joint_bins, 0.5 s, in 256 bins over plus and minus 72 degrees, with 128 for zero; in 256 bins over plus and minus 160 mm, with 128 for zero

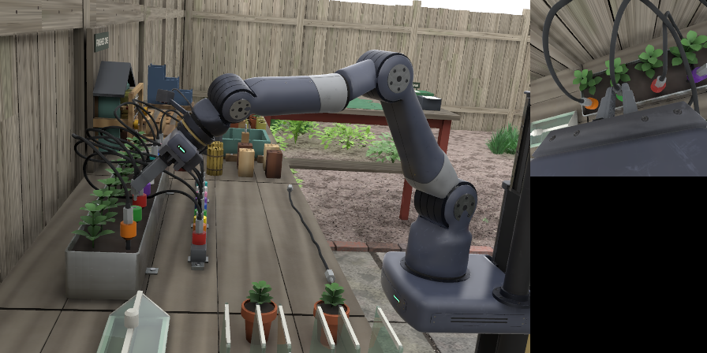R joints -23 44 49 -22 48 33, 735 226 171, 70 0 -72, -1 -100 -1, 15. Torso joints 388. Base. Camera 626 1259 472, -11 -96 -26, -99 9 7

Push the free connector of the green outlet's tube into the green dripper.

128 128 128 128 128 128 1 128 128 128 128
